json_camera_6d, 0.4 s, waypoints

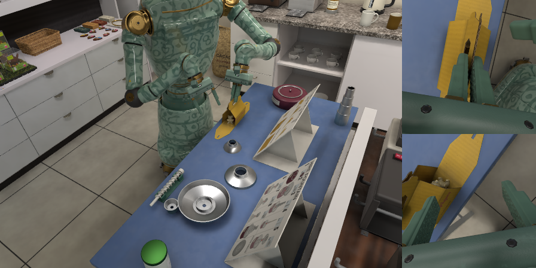R 37 -118 1279, 43 85 31, -89 45 1, 78. L 147 -154 1289, -17 94 30, -85 -30 44, 5. Base. Camera 1486, -6 -77 -64
{"right": {"position": [0.037, -0.118, 1.279], "rotation": [0.130, 0.282, -0.951, -0.892, 0.451, 0.012], "gripper": 0.078}, "left": {"position": [0.147, -0.154, 1.289], "rotation": [-0.504, 0.178, -0.845, -0.846, -0.298, 0.442], "gripper": 0.005}, "base": [0.000, 0.000, 0.000]}

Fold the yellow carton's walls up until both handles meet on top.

{"right": {"position": [0.061, -0.092, 1.256], "rotation": [-0.207, 0.676, -0.707, -0.937, 0.070, 0.341], "gripper": 0.078}, "left": {"position": [0.147, -0.150, 1.292], "rotation": [-0.504, 0.180, -0.845, -0.846, -0.300, 0.441], "gripper": 0.000}, "base": [0.000, 0.000, 0.000]}
